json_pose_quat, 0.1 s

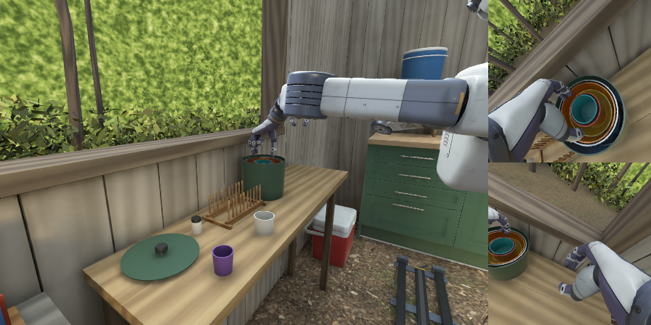R 632 -263 285, 1 26 -97, 100 0 1, 38, tips 15 21 125, 24 73 126, 6 73 125, -10 41 66, -21 39 60. L 678 -13 184, 0 1 -100, -100 8 0, 71, tips 15 -5 125, 24 -92 125, 6 -91 125, -10 -40 65, -21 -39 59. Base. Camera 226 785 362, 55 -80 -24, -82 -57 0
{"right": {"position": [0.632, -0.263, 0.285], "rotation": [0.090, -0.701, -0.701, -0.094], "gripper": 0.038, "thumb": [0.015, 0.021, 0.125], "index": [0.024, 0.073, 0.126], "middle": [0.006, 0.073, 0.125], "ring": [-0.010, 0.041, 0.066], "little": [-0.021, 0.039, 0.060]}, "left": {"position": [0.678, -0.013, 0.184], "rotation": [0.002, -0.678, 0.735, 0.002], "gripper": 0.071, "thumb": [0.015, -0.005, 0.125], "index": [0.024, -0.092, 0.125], "middle": [0.006, -0.091, 0.125], "ring": [-0.010, -0.040, 0.065], "little": [-0.021, -0.039, 0.059]}, "base": [0.000, 0.000, 0.000]}

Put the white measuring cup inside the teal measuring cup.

{"right": {"position": [0.631, -0.263, 0.286], "index": [0.023, 0.073, 0.126], "middle": [0.006, 0.073, 0.126]}, "left": {"position": [0.655, 0.029, 0.189], "rotation": [0.002, -0.685, 0.729, 0.002], "gripper": 0.069, "thumb": [0.015, -0.003, 0.125], "index": [0.024, -0.091, 0.125], "middle": [0.006, -0.090, 0.125], "ring": [-0.010, -0.040, 0.066], "little": [-0.021, -0.039, 0.060]}}
